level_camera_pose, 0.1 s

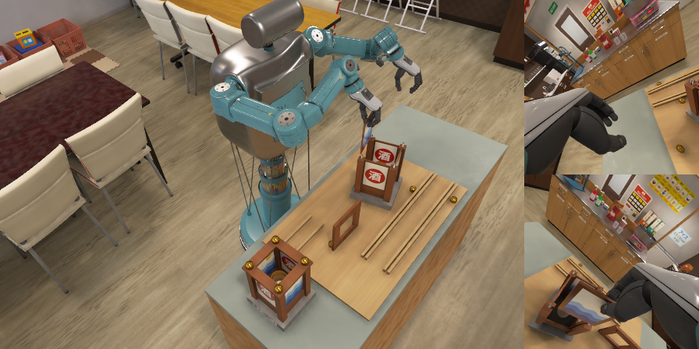R 290 921 1093, 1 100 4, 77 1 -64, 0, tips 14 36 125, 20 50 125, 4 54 125. L 474 951 1308, 0 100 0, -94 0 34, 30, tips 15 -25 125, 21 -69 126, 4 -69 126. Base. Camera 2101, -7 73 68, 100 10 0
R572730523501600504577501436000t500500500i500500500m500500500 L619738577500600500406500534030t500500500i500500500m500500500 B500500500

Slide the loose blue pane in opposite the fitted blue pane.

R574734526502600504577501437000t505521492i500493496m500496498
